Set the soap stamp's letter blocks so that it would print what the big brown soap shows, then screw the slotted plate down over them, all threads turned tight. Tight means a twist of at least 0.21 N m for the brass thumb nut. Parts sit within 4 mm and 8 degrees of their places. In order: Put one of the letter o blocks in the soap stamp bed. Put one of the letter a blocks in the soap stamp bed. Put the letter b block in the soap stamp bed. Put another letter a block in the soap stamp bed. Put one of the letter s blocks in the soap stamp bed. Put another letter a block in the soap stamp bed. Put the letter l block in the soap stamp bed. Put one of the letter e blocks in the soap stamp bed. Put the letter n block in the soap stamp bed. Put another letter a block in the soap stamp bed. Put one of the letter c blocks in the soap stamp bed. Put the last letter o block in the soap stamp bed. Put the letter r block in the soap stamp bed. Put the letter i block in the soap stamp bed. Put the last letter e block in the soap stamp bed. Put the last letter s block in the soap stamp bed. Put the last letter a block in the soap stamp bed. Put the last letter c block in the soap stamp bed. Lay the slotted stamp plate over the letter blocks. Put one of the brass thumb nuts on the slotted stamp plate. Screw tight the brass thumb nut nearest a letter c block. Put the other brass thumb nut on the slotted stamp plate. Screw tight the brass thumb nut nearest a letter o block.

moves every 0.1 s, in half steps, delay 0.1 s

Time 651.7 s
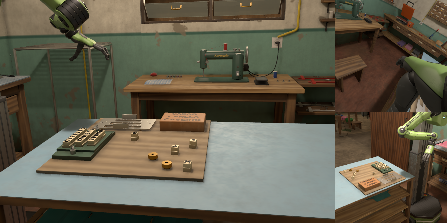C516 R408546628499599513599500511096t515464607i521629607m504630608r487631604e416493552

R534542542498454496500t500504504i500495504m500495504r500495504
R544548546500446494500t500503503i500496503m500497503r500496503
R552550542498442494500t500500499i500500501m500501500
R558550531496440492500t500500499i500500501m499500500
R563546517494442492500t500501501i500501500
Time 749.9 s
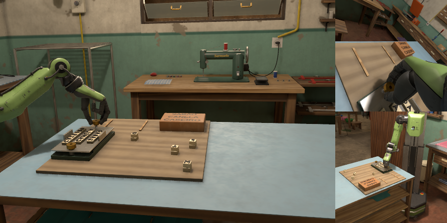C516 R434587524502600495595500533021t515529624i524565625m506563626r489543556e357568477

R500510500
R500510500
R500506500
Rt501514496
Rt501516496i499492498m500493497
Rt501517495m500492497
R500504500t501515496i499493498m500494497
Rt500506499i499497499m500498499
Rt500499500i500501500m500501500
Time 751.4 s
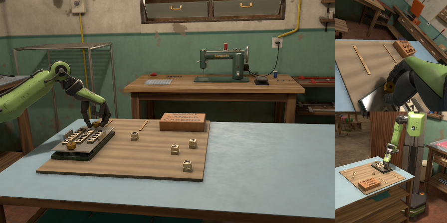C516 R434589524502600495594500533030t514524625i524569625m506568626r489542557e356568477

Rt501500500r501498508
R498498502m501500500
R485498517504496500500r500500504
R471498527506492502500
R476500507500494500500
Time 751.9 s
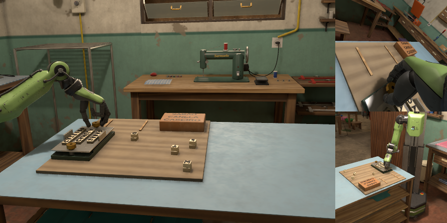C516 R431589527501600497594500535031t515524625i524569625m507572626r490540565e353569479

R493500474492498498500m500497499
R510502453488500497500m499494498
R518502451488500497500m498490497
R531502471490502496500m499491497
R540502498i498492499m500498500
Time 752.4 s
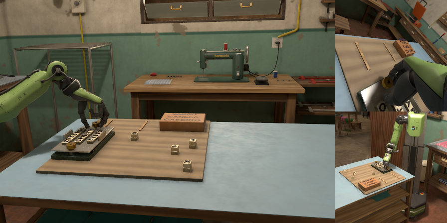C516 R434589520504599490593500536030t516525625i524572626m506567624r490540566e356568473

R531498527502500502500m500502501
R508498544508500504500i500499500
R490500547512500503500i500501500
R478498545514500503500t507506499
R467496526510500504500t510511499
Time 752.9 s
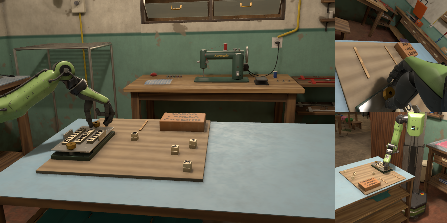C516 R435589529501600496593500536036t512517625i523568625m506569625r490540566e357568482

R460498500t507511499
R473502471498500498500t501502500
R494502454492500496500t499499500
R510502449488500497500m500498499
R518502451486502497500m500492498
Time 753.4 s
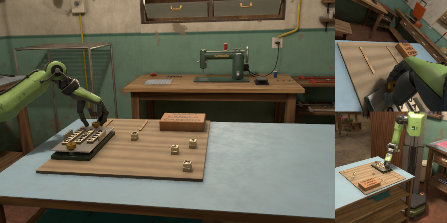C516 R431589523503600493593499537033t516526624i525573626m506574626r490540566e353568475

R531502471490502498500m500492498
R540500498i499492499m500498500
R529498527502500500500
R508500546508500504500i500499500m500502500
R490500551512500505500i500501500m500501500
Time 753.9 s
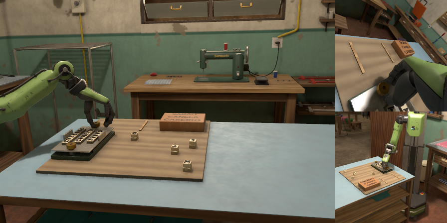C516 R437589524503600491593501536032t509521624i524568625m506568625r490540566e359568478

R480498547514500503500
R467498526510500502500t510510500
R460500498t507511499
R473500471498500498500t501503500
R494500456492500496500t499500500
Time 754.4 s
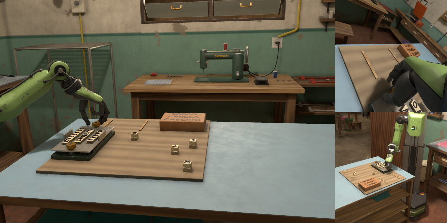C516 R430589528502600497593499536028t517527624i524569625m507571626r490540566e352569479

R510502451488500497500t498498500
R518502451486502497500m499492498
R531502471490502498500m499492498
R540502498i498492499m500498499
R529500527502500502500m500501500
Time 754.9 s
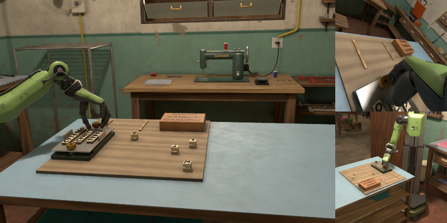C516 R436589520504599489593500536028t516525624i524569625m506567625r490540566e358567474

R508498546508500504500i500499500
R490498551512500503500i500501500
R478498547514500503500
R467498526510500502500t511511500
R460498498t507511499
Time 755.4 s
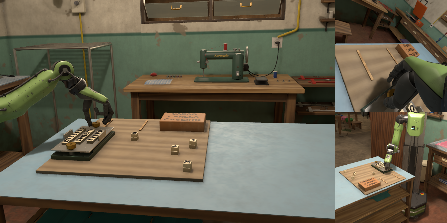C516 R433589530501600498593500536031t515523624i523569625m506569625r490540566e355569482

R473500471498500498500t501503500
R494500456492500496500t499499500
R510502451488500497500t498498500
R518504453486502497500m499492498
R531502471490502498500m499492499
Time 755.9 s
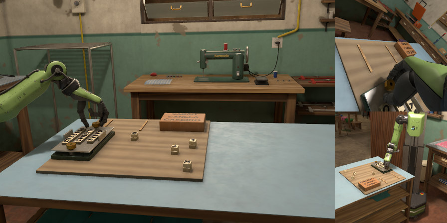C516 R432589521504599491593499536033t516525624i525575626m506570625r490540566e354568473

R540500496i499492499m500498500
R532498508498500500500
R514500507i500499500m500501500
R502500502i500501500m500501500
hold
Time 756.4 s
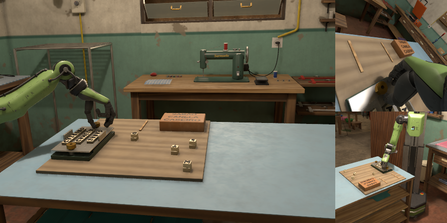C516 R438589521504599488593500536028t515525624i524568625m506568625r490540566e359567475

R500500502
R499500520504500502500
R494500538510500504500
R486498549512500503500
R478498547514500503500
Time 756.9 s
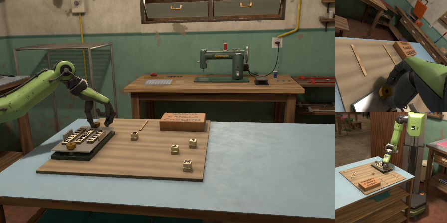C516 R436589526502600494593501536037t506517624i524568625m506569625r490540566e358568480

R467498528t511510500
R460500500504500502500t508511499
R473500471498500500500t502503500
R494500454492500496500t499499500
R510502451488500497500t497498500
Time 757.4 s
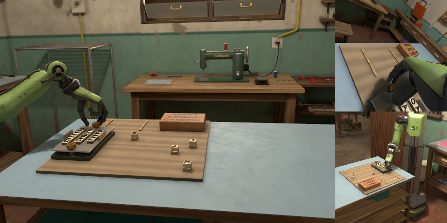C516 R430589525503600495593499537031t517526624i524569625m507576627r490540566e353569477

R518502453486502497500m499492498
R531502471490502498500m499492498
R540500498i498492499m500498499
R529500527502500502500m500500501
R508500544508500504500i500499500
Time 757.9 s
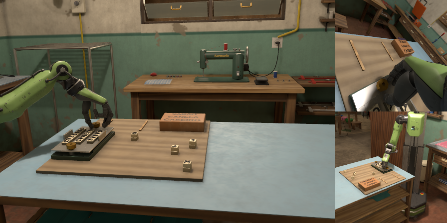C516 R438589522503599490593500536028t514525624i523568625m506568625r490540566e359567476

R490500549512500503500i500501500
R480498547514500503500t507504501m500501500
R467496528510500502500t512510500
R460498500t508511499
R471502471498500498500t502503500
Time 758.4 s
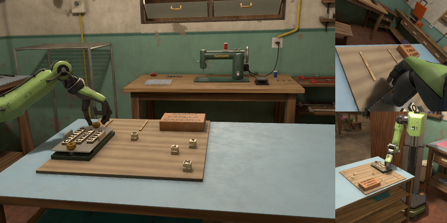C516 R431589530501600498593500537028t517526624i523568625m506569626r490540566e353569481

R492500454492500496500t498500500
R510500451488500497500t497498500
R520502453486502497500t498499500m499491498
R531504471490502498500m499492497
R540502498i499492499m500497499
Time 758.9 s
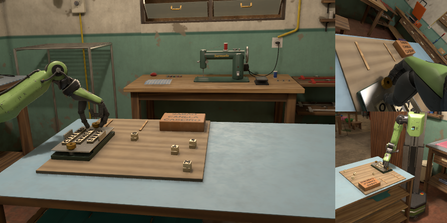C516 R434589520504599489593500536030t515525624i524571625m506568625r490540566e356568473

R529498527502500502500m500501500
R510498546508500504500i500499500
R490500549512500503500i500501500
R478498547514500503500t508504500
R465498528510500504500t513510500
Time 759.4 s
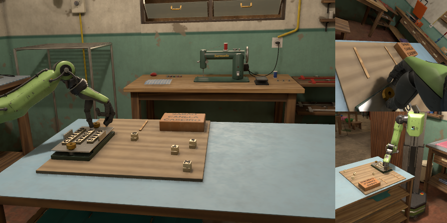C516 R435589529501600496593500536037t510517625i524568625m506569625r490540566e357568482

R460500500t509511499
R473500471498500498500t501503499
R494500454492500496500t498500500
R510500449488500497500
R518502453486502497500t499498500m499492498
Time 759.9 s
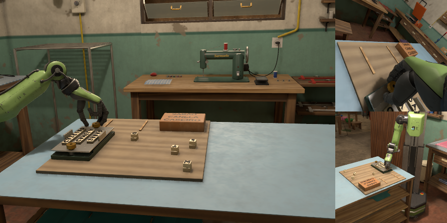C516 R431589523503600493593499537034t516526624i525574626m507574626r490540566e353568475

R531502473t499499500m499492498
R540502498496500498500i498492499m500497500
R529500527502500500500m500500501
R508500544508500504500i500499500
R490498549512500505500i500501500m500501500
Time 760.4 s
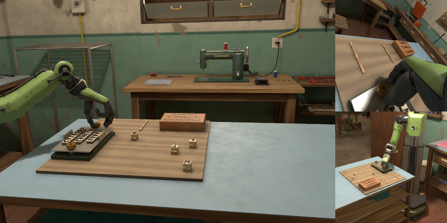C516 R437589524503600491593501536032t508521624i523567625m506568626r490540566e359568478

R480496547514500503500t507504500
R467498528510500502500t512510500
R460500498t508511499
R471500471498500500500t501503500
R494500456492500496500t498500500
